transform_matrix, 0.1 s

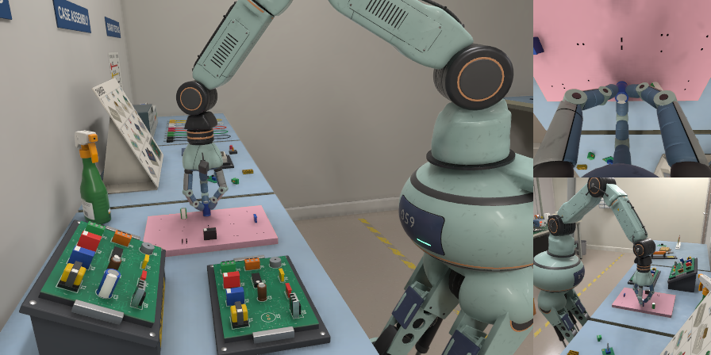R 486 -233 46, 0 0 -100, 82 -57 0, 12, tips 0 -14 145, 12 7 146, -13 7 146. Base. Camera 587 687 400, -25 -92 -31, -96 27 -3
matrix: 0.575 0.818 -0.002 0.486 0.818 -0.575 0.002 -0.233 0.000 -0.003 -1.000 0.046; gripper: 0.012; thumb: 0.000 -0.014 0.145; index: 0.012 0.007 0.146; middle: -0.013 0.007 0.146
base: 0.000 0.000 0.000

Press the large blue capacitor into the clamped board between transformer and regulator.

matrix: 0.550 0.835 -0.002 0.486 0.835 -0.550 0.002 -0.230 0.001 -0.002 -1.000 0.059; gripper: 0.013; thumb: 0.000 0.007 0.132; index: -0.016 -0.009 0.123; middle: 0.015 -0.009 0.124
